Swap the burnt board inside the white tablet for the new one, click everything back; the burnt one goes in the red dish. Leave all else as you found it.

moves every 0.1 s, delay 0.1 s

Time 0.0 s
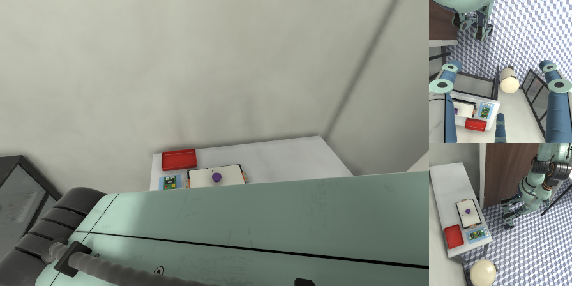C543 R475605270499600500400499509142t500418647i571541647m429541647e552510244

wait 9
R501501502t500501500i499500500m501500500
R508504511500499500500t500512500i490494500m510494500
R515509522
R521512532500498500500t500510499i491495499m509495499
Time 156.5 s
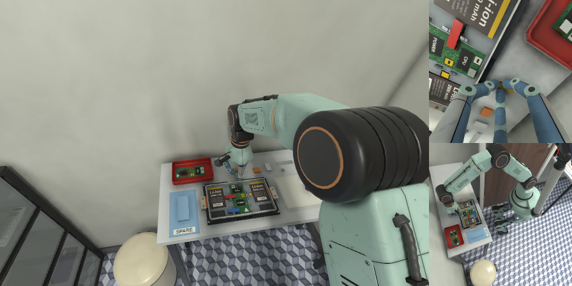C543 R524643369500600500486500599007t500489647i510506647m489506647e542541294

Rt500505500m501500499
Rt500502498i495497497m505497497
Rt500506497i489494495m510494495
Rt500505497m510494495
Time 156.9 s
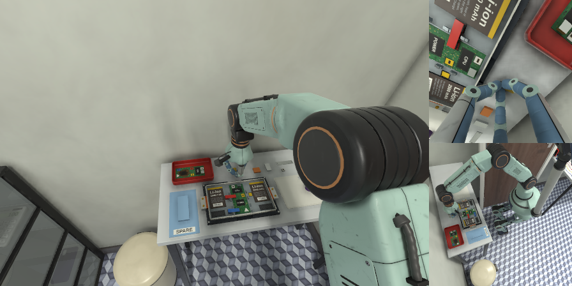C543 R524643369500600500486500599002t500494647i509505647m491505647e542541294

Ri490495495
R500499500t500506497i489495494m511495494
R500495500500503500500t500507496i488494493m512495493
R500486498500516500500i487494493m512494493
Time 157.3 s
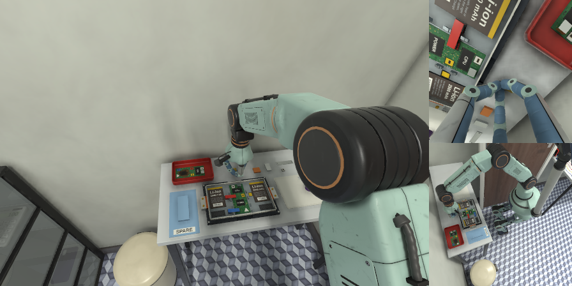C543 R524643369500600500486500599000t500494646i508503647m492503647e542540294

R501479495500530500500t500508496m512494493
R502482490500538500500
R503488486500541500500
R503493483500543499500
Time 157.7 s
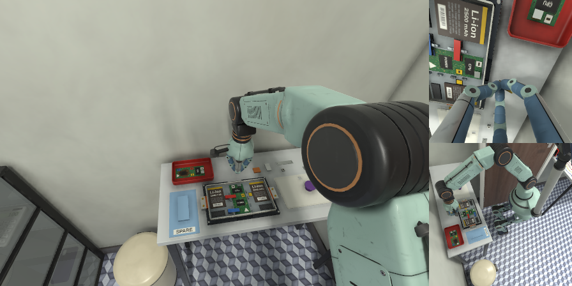C543 R524636367500600500525500597000t500494646i508503647m492503646e543536290

R503497481500543499500i487494492
R503499481500542500500t500505497i491496494m509496495
R504499480500543500500t500502499i494498497m505498498
R504500476500542500500t500501499i495498498m505499498
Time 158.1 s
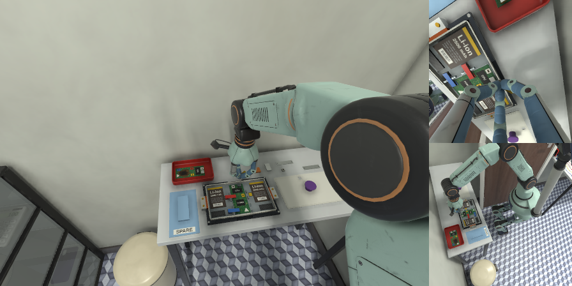C543 R526634359500600500578500562000t500494646i508503647m492503647e544531284

R504502473499537500500
R504507476499523500500i495498497
R503511483500508500500
R502508491
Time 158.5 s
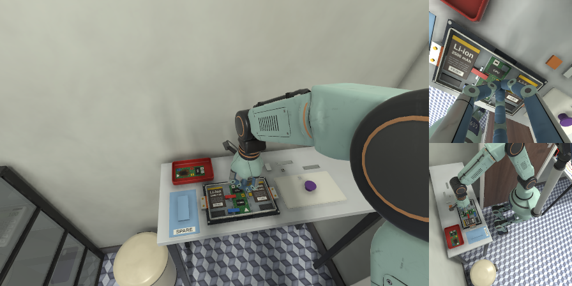C543 R527635348500600500599500515000t500493646i508504647m492504647e546525278

Rm505498497
Rt500503499
hold
hold
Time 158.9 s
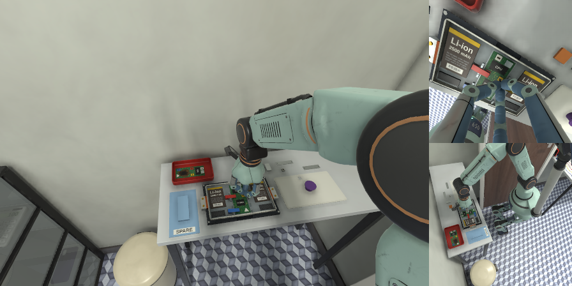C543 R528637346500600500599500514000t500493646i508504647m492504647e546525277

R500501500
R499506501
R499511501
R499508501
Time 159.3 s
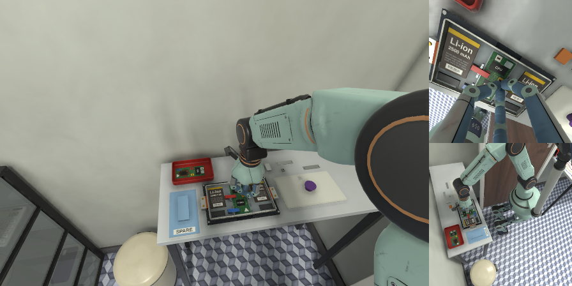C543 R528638346500600500599500514000t500494646i508504647m492504647e546525278

R500503500
Ri494497498
Rt500504498i493497497m507497497
Rt500505497i491496495m509496495
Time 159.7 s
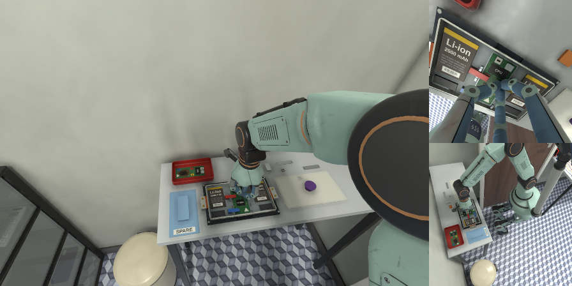C543 R527640346500600500599500514000t500494646i508504647m492504646e546526279

Rt500502498i494497497m506497497
Rt500496500i500501499m500501499
Rt500493501i504503500m496503500
Rt500494501i505504500m496504500
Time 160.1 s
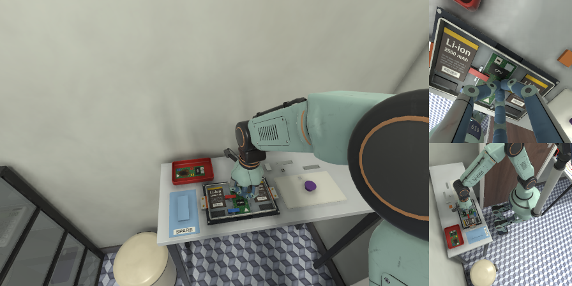C543 R527640346500600500599500514001t500492646i508503647m492504646e546526279

Ri505504501m496504501
Ri504504501m497503501
Ri504503501
R501499500i503503501m497503501
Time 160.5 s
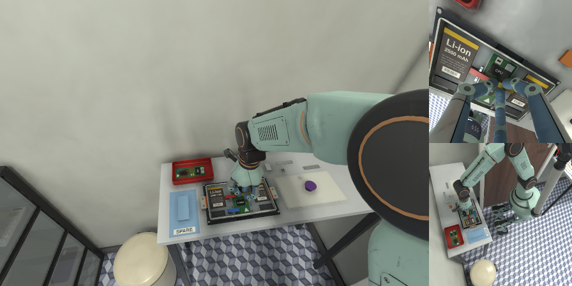C543 R527640346500600500599500514010t500486647i512506646m489506646e546526279

R501493500
R501487500
R502483499i499501500m500500501
R504484498i498499500m501499500
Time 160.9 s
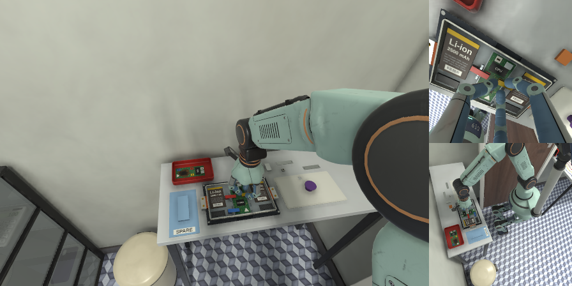C543 R528638346500600500599500514015t500486647i515509647m487508647e546525277

R503490499i498498500
hold
hold
hold
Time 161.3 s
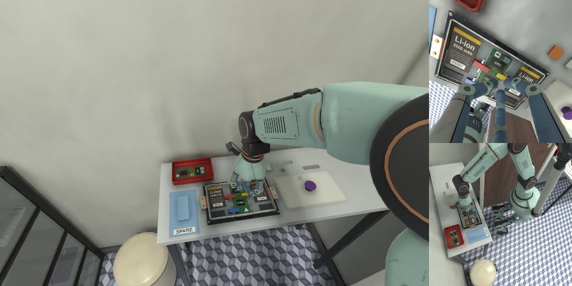C543 R529633345500600500599500514013t500486647i513508647m487508647e547523275

R501504501t500506500i495497500m505497500
R503508502
R503511502t500506500i494497500m505497500
R503511502t500505499i494497499m505497499
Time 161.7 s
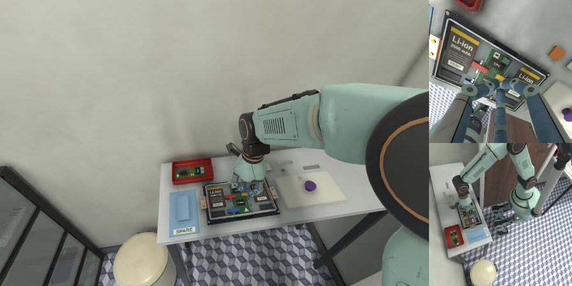C543 R529635346500600500599500514005t500491647i510506647m490506647e547524276

R502510501i495497499m505497499
R501508501t500505498i494496497m505497497
R500507500i494496496m505497497
R500506500t500505498m505497497
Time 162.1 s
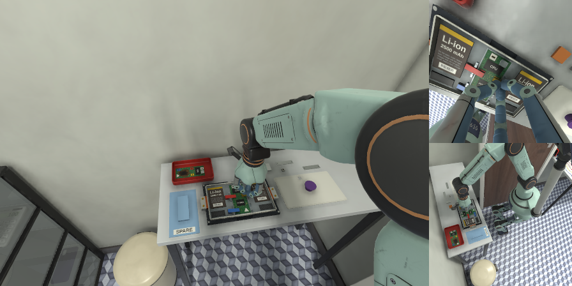C543 R530639347500600500599500514000t500493647i507504648m493504647e547526278

R500508499
R500510499
R500512499t500519489i478487484m522487484
R500515499t500532476i464479465m536479464
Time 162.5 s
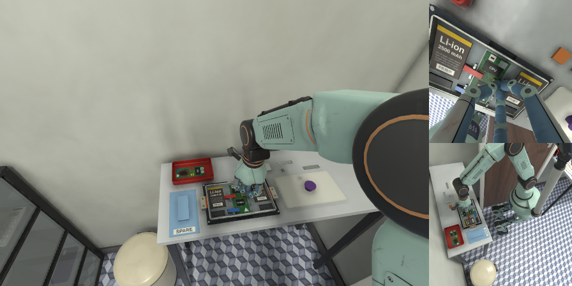C543 R530640347500600501599500514000t500493647i506504646m493504647e547526279

R500516499t500538467i459475450m542476449
R501518499
R502518500t500536469i460475451m540476451
hold
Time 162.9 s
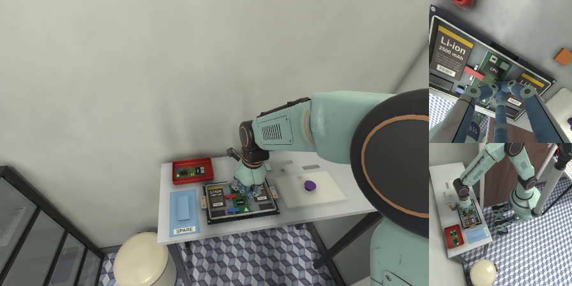C543 R529640348499600501599501514000t500496645i504504645m495504645e547526280

hold
R502508500499501499500
R500499499499502499500
R488495497499503499500
R475493495500504500500
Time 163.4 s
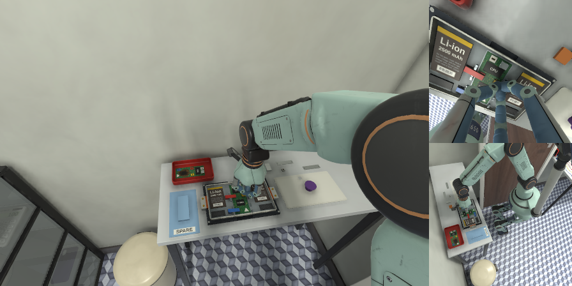C543 R530640346500600500599500513000t500496645i504504645m495504645e547526278

R475497495
R482502497500501500500
R491505499
R498504500
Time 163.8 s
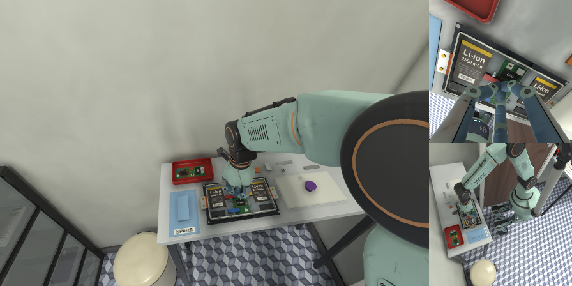C543 R520639345500600500600500509000t500496645i504504645m495504645e543526278

R500502500
Rt500531474i463478459m537478459
Rt500526480i468481469m532481469
Rt500520485i474484477m526485477
Rt500531474i464478459m537479459
R500501500500498500500t500535469i460476451m540477451
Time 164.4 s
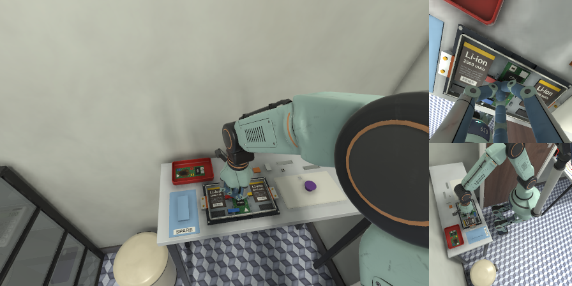C543 R519640345500600500600500509000t500495645i504504645m494504646e543526279

R500501500500497500500
R500501500500496500500
R500501500500496500500
Rt500536469i460475451m540476451
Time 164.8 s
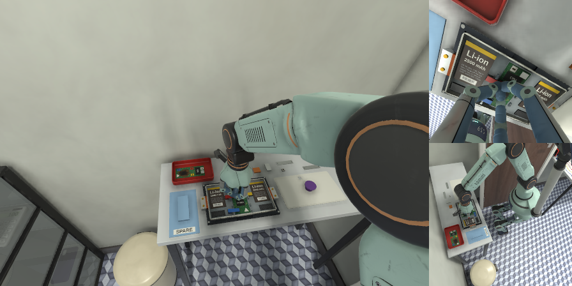C543 R519640345500600500599500514000t500496645i504504645m495504645e543526279

hold
hold
R497497500
R494494500
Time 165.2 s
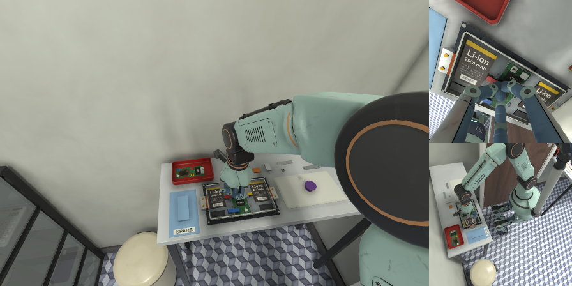C543 R519640345500600500599500515000t500496645i504504645m495504645e543526279

R493497499
R493502499
R496505500
R499506500
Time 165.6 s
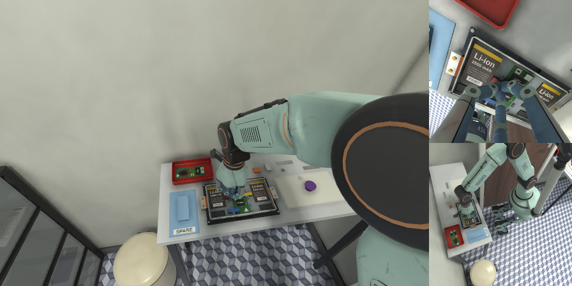C543 R516639345500600500599500515000t500496645i504504645m495504645e542526278

R500506500
R500508500
R500510500
R500513500t500535469
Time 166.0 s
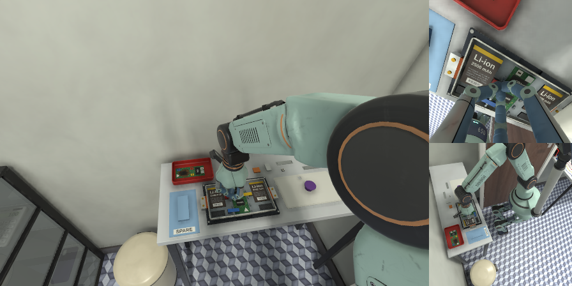C543 R516640345500600500599500515000t500496645i504504645m495504645e542527279

R500515500
R500518500
hold
hold
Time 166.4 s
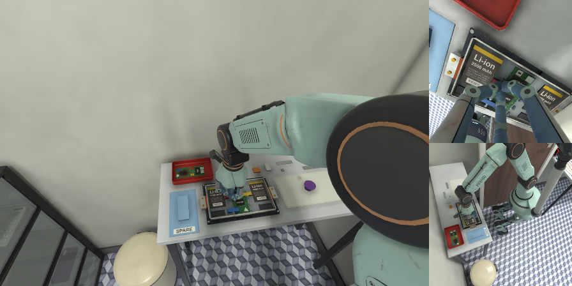C543 R516640346499600501599500515000t500496645i504504645m495504645e541527280

R500507500499502499500
R501497497499503499500
R507494483500504500500
R513494469500504500500
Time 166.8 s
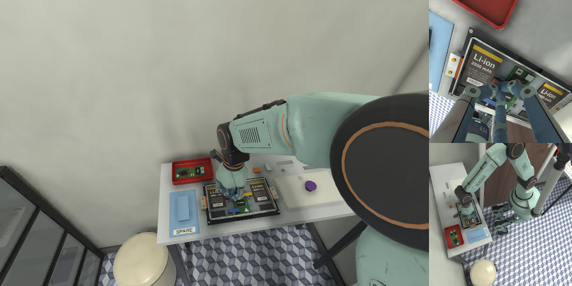C543 R517639343500600500599500512000t500496645i504504645m495504645e542526278

R513498471500503500500
R509503481
R504505491
R501505497
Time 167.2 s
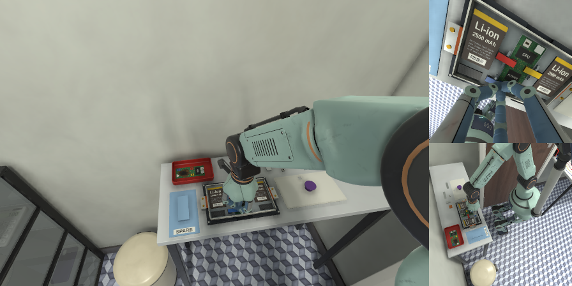C543 R521639333500600500600500508000t500496645i504504645m495504645e545521271

hold
Rt500533472i462476455m539477456
Rt500535470i460475451m540476452
hold
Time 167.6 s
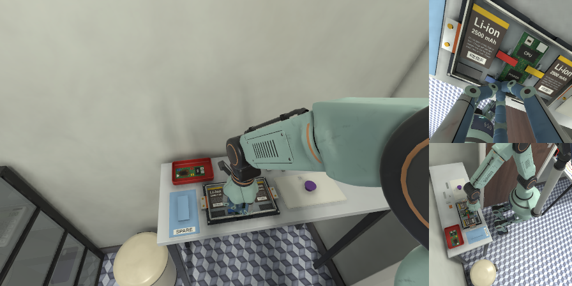C543 R521640332500600500600500508000t500496645i504504645m495504645e545521271

hold
Rt500535469
R500502500
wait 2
R499502500500498500500
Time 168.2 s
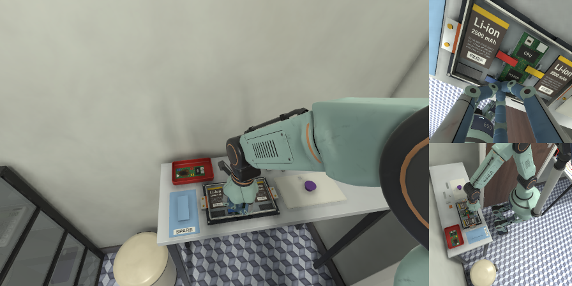C543 R521640332500600500600500508000t500496645i504504645m495504645e545521271

R499502500500496500500
R500502501500495500500
R500502501500496500500
R500502500500498500500
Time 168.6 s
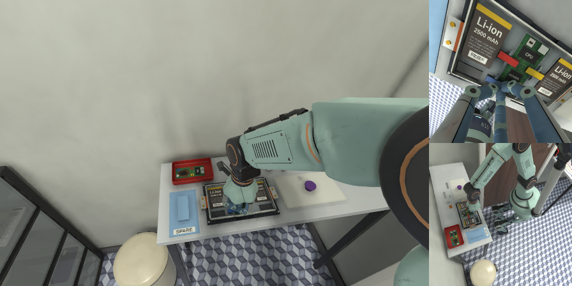C543 R521640333500600500599500513000t500496645i504504645m495504645e545521271

hold
hold
R497497500
R494493499
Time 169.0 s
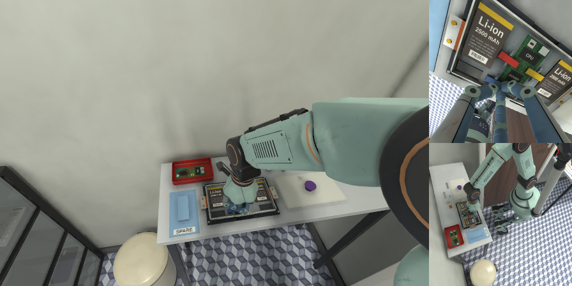C543 R521640333500600500599500515000t500496645i504504645m495504645e545521271

R492496499
R493502499
R496506500
R499506500
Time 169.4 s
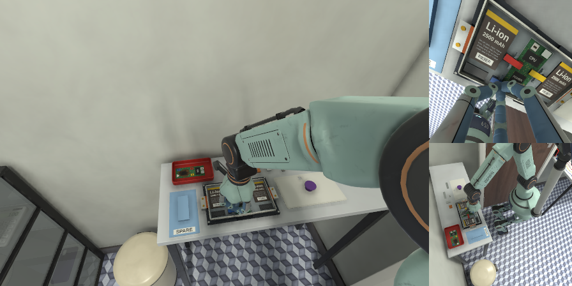C543 R518639332500600500599500515000t500496645i504504645m495503645e545521271

R500506500
R500508500
R500510500
R500512500
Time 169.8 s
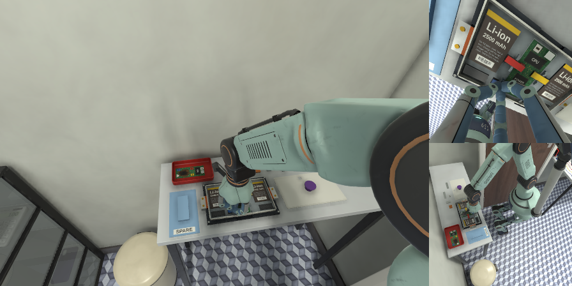C543 R518641333500600500599500515000t500496645i504504645m495504645e544522272

R500515500
R500517500
hold
hold
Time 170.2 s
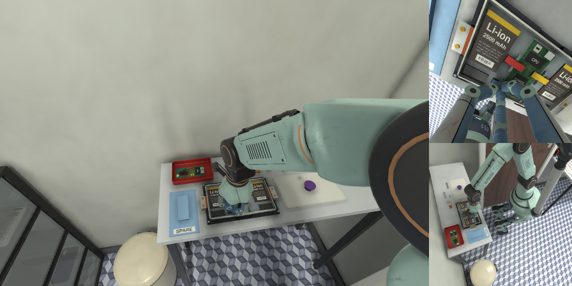C543 R518641333500600501599500515000t500496645i504504645m495504645e544522272

R500505500t500532474i463477458m538478458
R503493503499499500500t500515488i479486480m522487480
R512483514499492500500t500493499i503500498m499500498
R523478526500483500500t500486501i512506501m489506501
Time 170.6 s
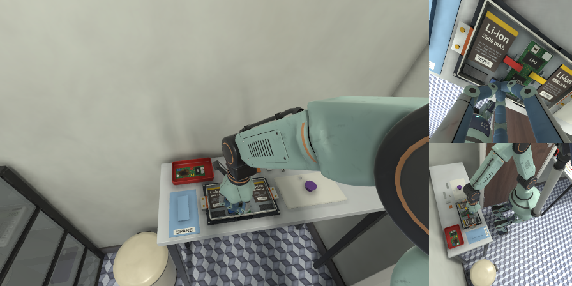C543 R519638333500600500599500517000t500494645i505504645m494503645e545521271

R530486534500472500500t500488502
R532495537500463500500
R531498537500458500500i504502501
R529499534500457500500
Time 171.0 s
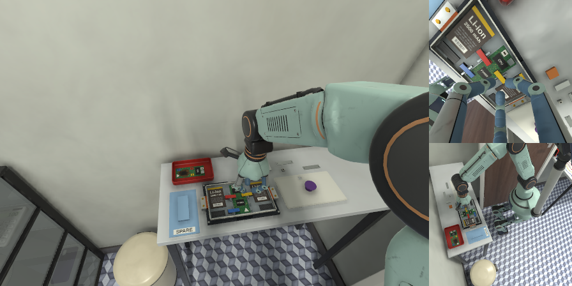C543 R532633348500600499580500560020t500481646i516509646m484509646e548524275

R528499533501457500500
R529499533501457500500
R531500535500457500500
R530500536500461500500
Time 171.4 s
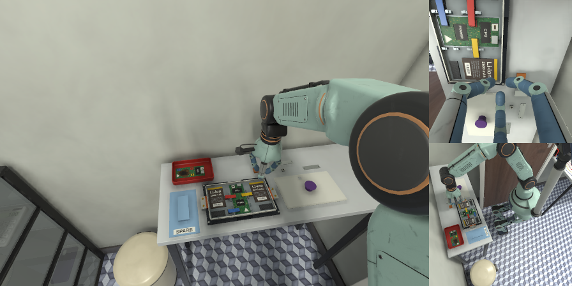C543 R546632363500600500528500596022t500481647i516510646m483509646e551530285

R527499532501469500500
R521499524501479500500
R512500513501489500500
hold
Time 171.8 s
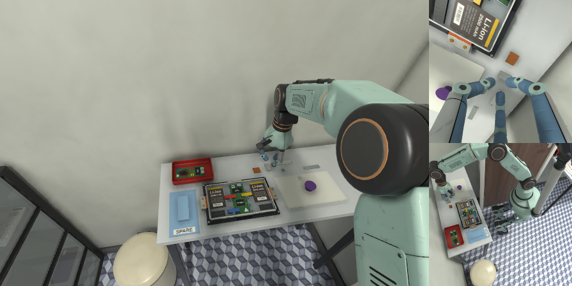C543 R556632375500600500487500599022t500481647i516510646m483509646e555539294

R500500500
hold
R501500501500499499500
R507500505500490500500
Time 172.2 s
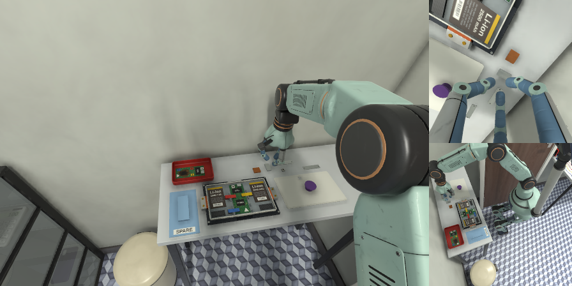C543 R557632376500600500485500599022t500481647i516510646m483509646e555540294

R513500509500480500500
R515500510500468500500
R512500508500458500500
R510500507500455500500
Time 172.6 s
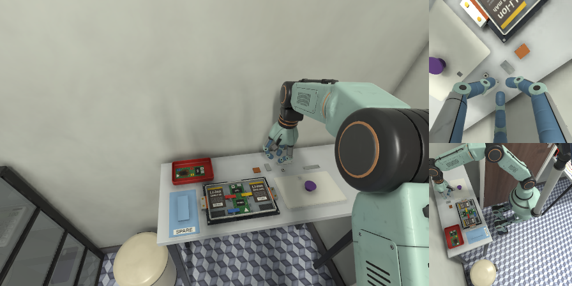C543 R562632379500600500450500586022t500481647i516510646m483509646e557542296

R509501506500455500500
R509500506500455500500
R509500507500454500500
R511500508500455500500
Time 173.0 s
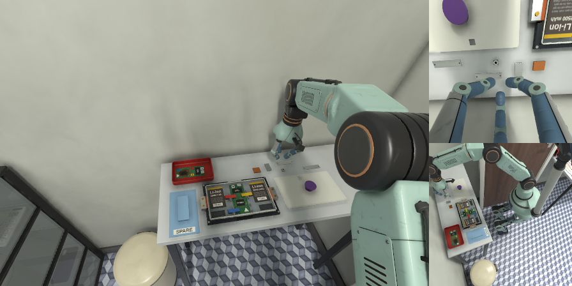C543 R566632382500600500406500534022t500481647i516510646m483509646e559545299

R512500508500459500500
R508500505500475500500
R502501501500491500500
hold
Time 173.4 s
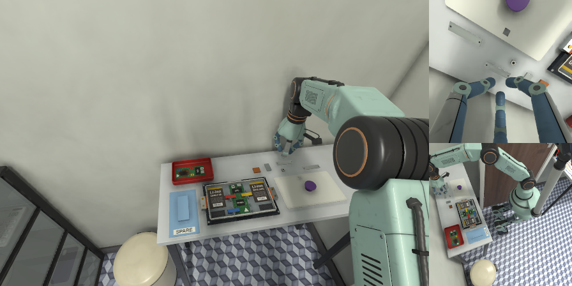C543 R570632385500600500401500487022t500481647i516510646m483509646e561549301

hold
R504512499500496500500
R508524497500492500500
R507526497
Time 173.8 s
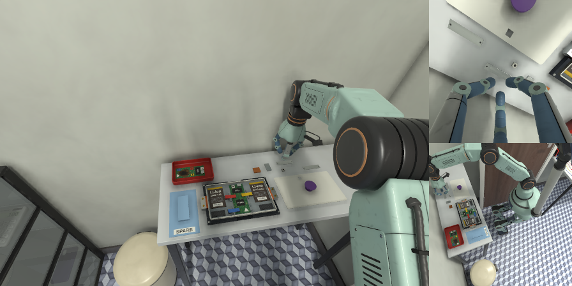C543 R571636384500600500402500482022t500481647i516510646m483509646e561549301

R504520499500498500500
R502512500
hold
hold
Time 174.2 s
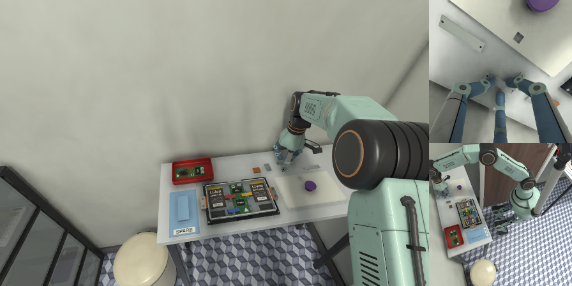C543 R573643384500600500402500478021t500482646i516510646m483509646e562551303

Rt500504500i496498500m504498500
hold
Rt500504500i496498500m504498500
Rt500504500i496497500m504498500
Rt500504500i496497500m504498500
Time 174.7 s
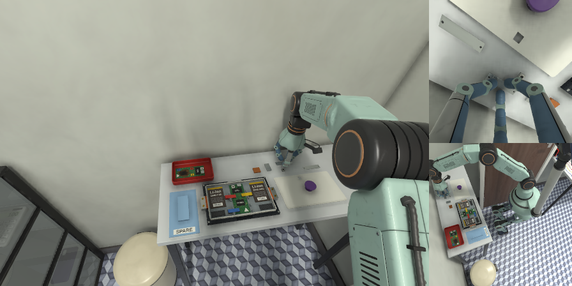C543 R573643384500600500402500478014t500485646i513508646m487508646e562551303

Rt500504500i496497500m504498500
Rt500504500i500500499m500500499
Rt500504500i500501499m500501499
Rt500504500
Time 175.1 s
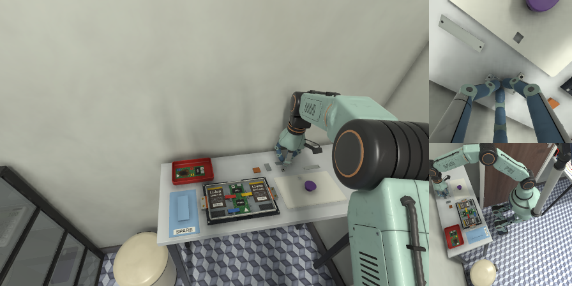C543 R573643384500600500402500478008t500490646i512506647m488506647e562551303

Rt500504501
Rt500501499i495498498m505498498
Rt500504497i490494496m510494496
Ri491495496m508495496
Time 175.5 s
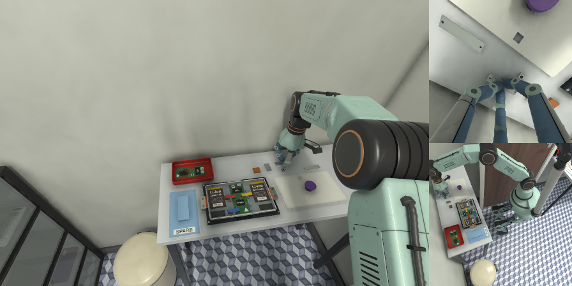C543 R573643384500600500402500478004t500495646i511506646m489507646e562551303

R500498500m506496497
R499493499500503500500t500501501i498499501m501499501
R497484498500514500500
R494478496500527500500i497498501m503498501
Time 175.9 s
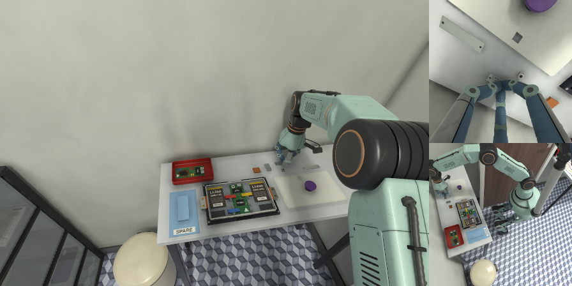C543 R573642384500600500402500480000t500495646i508505646m492505646e562551302

R487482492500537500500i495497500m504497500
R481490488500540500500i497498498m502499499
R486495491500529500500t500507497i492496495m507496496
Rt500509495i489494493m510494493
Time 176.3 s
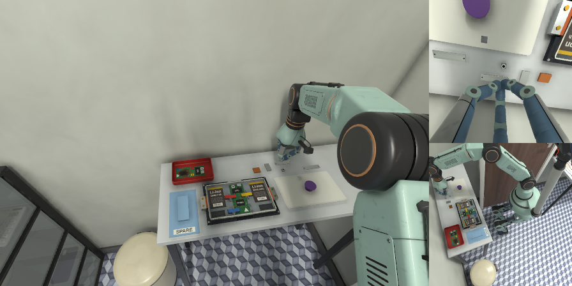C543 R567635380500600500404500529000t500494647i507504648m492504648e560544298

R500500500t500505498i494496497m506497497
R500501500500500500500t500505498i494496497m505497497
hold
Rt500504497
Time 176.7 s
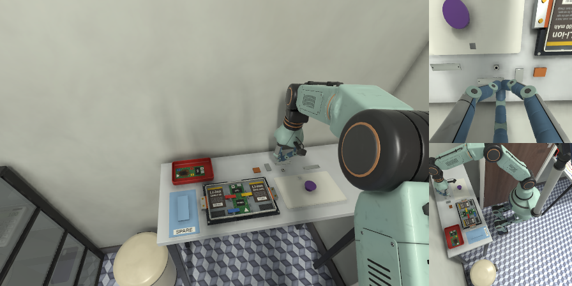C543 R566634379500600500408500539000t500494647i507504648m493505647e559543297

R498500499500504500500i494497496m505497497
R495500497500512500500
R492500495500516500500i495497497
R491500494499517500500
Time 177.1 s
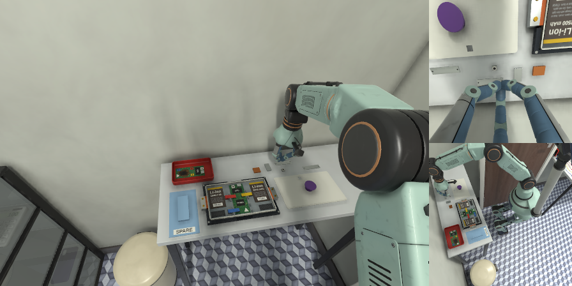C543 R565634379500600500412500547000t500494647i507504647m493505647e559543297

R489499493499524500500t500504498
R486499491500533500500
R484500489500539500500
R483500488500541500500
